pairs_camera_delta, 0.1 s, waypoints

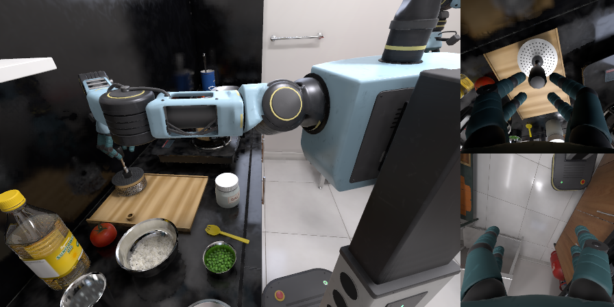R 658 -285 756, 5 84 53, -97 16 -16, 112, tips 19 -66 131, 19 66 131, -19 66 131, -19 -66 131. L -369 -9 714, 5 84 53, 43 -50 75, 35, tips 18 26 131, 19 -25 131, -19 -25 131, -19 25 131. Base. Camera 535, -5 -84 -54

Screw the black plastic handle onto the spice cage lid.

R: position x=+0 y=+0 z=+0 rotation rx=+0.0 ry=+0.0 rz=+0.0 | L: position x=-1 y=-10 z=+15 rotation rx=-3.1 ry=-48.8 rz=-31.0 grip=-1 thumb thumb_x=+0 thumb_y=+0 thumb_z=+0 index index_x=+0 index_y=+0 index_z=+0 middle middle_x=+0 middle_y=+0 middle_z=+0 ring ring_x=+0 ring_y=+0 ring_z=+0 | base forward=+0 left=+0 turn_left=+0.0
